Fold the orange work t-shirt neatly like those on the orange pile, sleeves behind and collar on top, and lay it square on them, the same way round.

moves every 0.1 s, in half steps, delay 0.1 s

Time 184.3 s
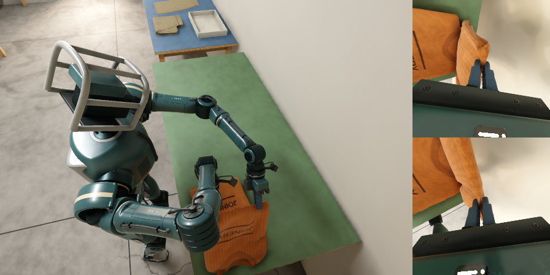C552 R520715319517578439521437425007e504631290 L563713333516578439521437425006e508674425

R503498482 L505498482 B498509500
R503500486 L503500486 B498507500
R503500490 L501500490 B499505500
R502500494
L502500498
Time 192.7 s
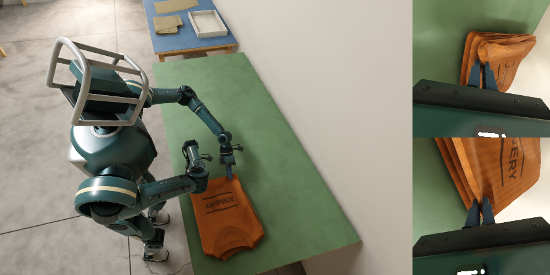C552 R503772376518574435519433428007e501692349 L545770393518574435520433429006e482702473

hold
hold
R500502500502500500503 L500502502502500502504
R500502502504500500512 L500502502504500502513
L500500502
R500500502502500502509 L500500500502500500508
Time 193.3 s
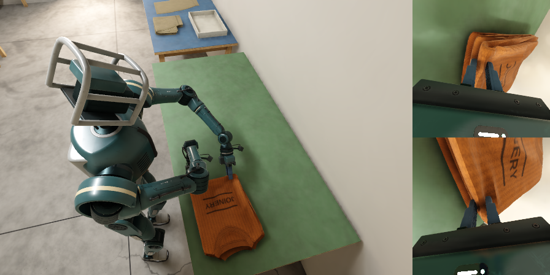C552 R502772377518575437519434427019e502692348 L545770394517575436520434427019e482702473

R498500502502500502500 L500500502504500500500
R500500502504500502500 L498500502
R498500504506500502500 L498500504506500502500
R496500508510500501503 L496502508510500503504
R497500514512500503500 L497500512512500503500
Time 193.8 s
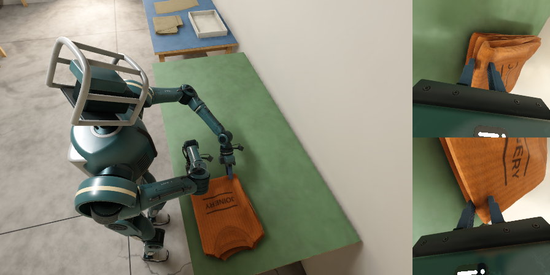C552 R502772378516578440520437425031e503691347 L545770395517578440521437425031e483701473

R497500516512500503500 L497500518512500503500
R495500520512500503500 L495500520512500503500
R493500520512500503504 L493500520512500503504
R493500520512500503500 L493500520514500503500
R495498520514500505503 L495500520514500505503e510478501
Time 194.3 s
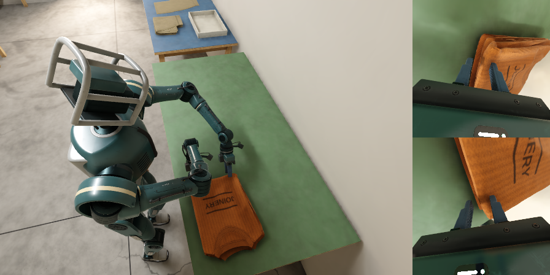C552 R501772383514585449522447418035e504690345 L543770399514585449523447418035e484697474

R495496518514500505500 L495496520514502505500
R495494518516500505503 L495494518516502505503
R493492518516500503500 L495490518516500503500
R495488520516500503503 L495488518516500503503
R495486520516500505500 L495486522516500505500
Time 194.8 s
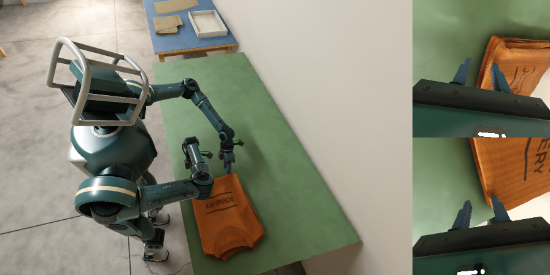C552 R499770388511592462524461411044e506689342 L542769405511592462524461411044e487692474

R495484518514500505500 L495486520514500505500
R497490510 L497490512508500502500
R498496504
hold
R500500500502500500500
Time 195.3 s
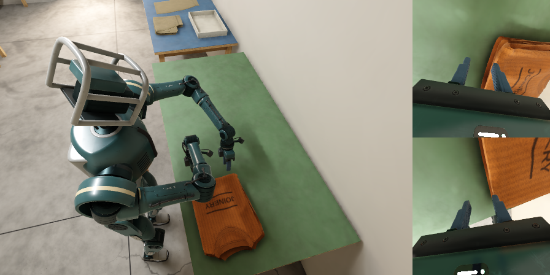C552 R498768391508595470525469408044e507688340 L541766408508595470525469408044e488688475

R500500500
hold
R500498500500500500505 L500498500500500500504
R502486496 L498490502
R502472494502498500508 L494480504502500498506
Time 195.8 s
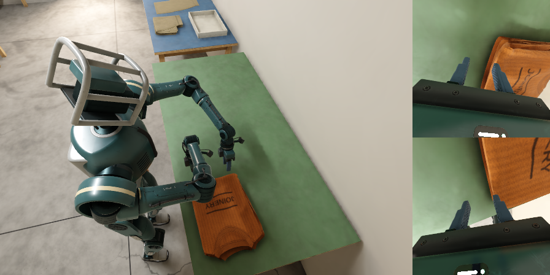C552 R498767391508595471525469408049e507688339 L541766408508595470525469408048e488688475

R501464490504498500500 L492474504
R503458488506500500509 L492472506502498498507
R503452486506500500500 L490468507502498496500
R505450482506500498512 L486462507500498496509
R507444478508500498500 L484458509500498496500
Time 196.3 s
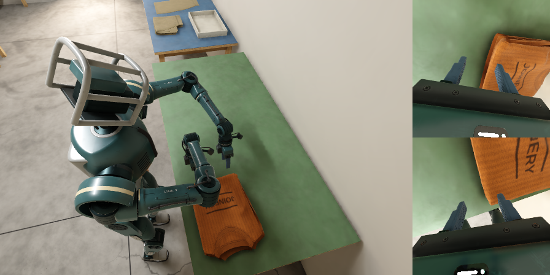C552 R499756388509596475525474407069e511681333 L539758409512595471525469408064e486685478

R507438474510498499510 L482454509502500496510e487472521
R508434465510498497500 L478448509502498496500e485466523
R510434459510500495506 L475446511502498494508
R512432455510500495500 L473444512502498492500
R513432449510498495505 L471442512501496488506
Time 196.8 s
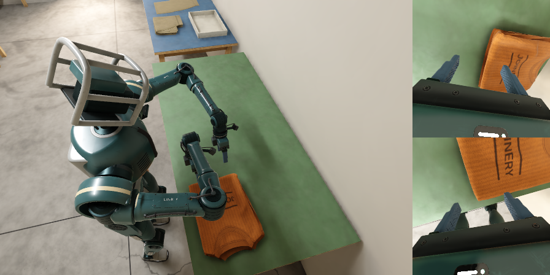C552 R502738379513598485525482405089e514671319 L533744412517595472525469408085e481677485

R513434441510498495500 L468442510499496488500
R512436437510500495505 L466442508499496488505
R512440433510500493500 L464444508499496488500
R512444431510500493504 L462448508501496488505
R512450435510498495500 L466454508501496488500
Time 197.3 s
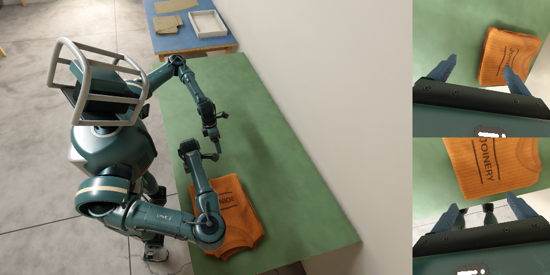C552 R505721362518598495526491404103e512660295 L523729415529592473525466409101e472672493

R512456437508498496503 L468460506499496490504
R511464441508500496500 L470464506500496492500
R509470447506500498500 L472468504500496492500
R509474451504500498500 L474472503500498492500
R508480458504500498504 L478476503500498494504
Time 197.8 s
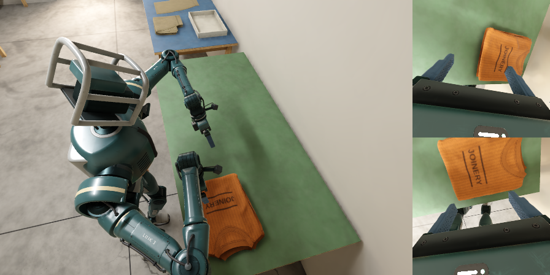C552 R508710346522598503526497404106e501657272 L515718416539589475525463410105e464668498

R508482461504500498500 L480480503500498496500e488488507
R506486466504500498500 L484484503500498496500e486490505
R503492480 L490492501e490492505
L496498500e498498500
hold
